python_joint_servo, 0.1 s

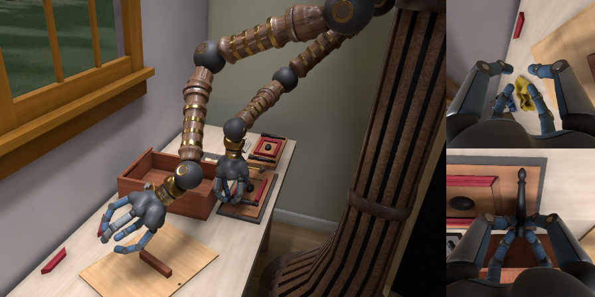R joints -11 41 -87 78 41 -83 34, 383 262 62, -1 0 -100, 54 84 -1, 30, tips 0 -24 177, 23 1 178, 2 26 178, -28 -3 178. L joints -1 69 133 100 9 -55 -68, 517 733 146, 52 59 -62, 19 -79 -59, 50, tips 0 35 179, 35 0 178, 0 -34 179, -34 0 179. Torso joints 568. Base. Camera -123 1291 867, 42 -78 -46, -87 -49 5
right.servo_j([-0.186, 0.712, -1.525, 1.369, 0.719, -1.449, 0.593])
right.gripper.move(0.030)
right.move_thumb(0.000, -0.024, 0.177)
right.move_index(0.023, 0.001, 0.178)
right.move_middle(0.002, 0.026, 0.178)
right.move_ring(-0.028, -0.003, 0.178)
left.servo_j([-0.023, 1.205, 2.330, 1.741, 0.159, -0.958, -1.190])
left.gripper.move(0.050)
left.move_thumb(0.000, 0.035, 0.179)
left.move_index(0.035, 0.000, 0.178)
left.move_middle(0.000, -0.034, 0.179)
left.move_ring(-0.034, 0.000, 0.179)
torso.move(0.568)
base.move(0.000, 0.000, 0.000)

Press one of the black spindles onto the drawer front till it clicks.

right.servo_j([-0.195, 0.712, -1.532, 1.362, 0.704, -1.442, 0.595])
right.gripper.move(0.015)
right.move_thumb(0.000, -0.021, 0.176)
right.move_index(0.014, -0.004, 0.174)
right.move_middle(-0.004, 0.018, 0.174)
right.move_ring(-0.017, 0.004, 0.173)
left.move_middle(0.000, -0.035, 0.178)
left.move_ring(-0.035, 0.000, 0.178)
